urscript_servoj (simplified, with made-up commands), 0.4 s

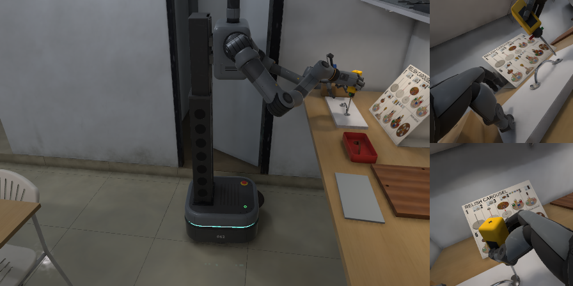R joints 34 34 -50 104 -11 -60 131, 670 -53 196, 57 61 -55, 76 -64 8, 36, tips 23 18 124, 26 71 125, 6 69 123, -14 67 121. L joints 22 43 -39 72 -15 16 64, 689 179 57, 52 -37 -77, -63 43 -64, 69, tips 17 -3 121, 27 -89 125, 6 -89 125, -13 -40 66. Torso joints 679. Base. Camera 49 -1632 702, -5 88 -48, 100 5 -1
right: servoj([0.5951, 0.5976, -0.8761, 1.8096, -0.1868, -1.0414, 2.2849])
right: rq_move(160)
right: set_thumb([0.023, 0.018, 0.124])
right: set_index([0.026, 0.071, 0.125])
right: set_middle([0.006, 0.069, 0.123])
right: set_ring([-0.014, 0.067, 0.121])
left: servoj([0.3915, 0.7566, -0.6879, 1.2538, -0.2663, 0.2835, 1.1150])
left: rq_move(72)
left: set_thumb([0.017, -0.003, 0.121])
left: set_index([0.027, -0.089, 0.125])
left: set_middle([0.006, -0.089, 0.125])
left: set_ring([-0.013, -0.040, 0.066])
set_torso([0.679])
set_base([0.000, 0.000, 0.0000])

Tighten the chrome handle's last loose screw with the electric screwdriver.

right: servoj([0.5998, 0.5853, -0.8753, 1.8112, -0.1955, -1.0685, 2.2886])
right: rq_move(200)
right: set_thumb([0.024, 0.047, 0.116])
right: set_index([0.024, 0.053, 0.120])
right: set_middle([0.006, 0.061, 0.120])
right: set_ring([-0.015, 0.064, 0.120])
left: servoj([0.3867, 0.7445, -0.6814, 1.2401, -0.2649, 0.2916, 1.1018])
left: rq_move(53)
left: set_thumb([0.016, 0.003, 0.120])
set_base([0.000, 0.000, -0.0002])
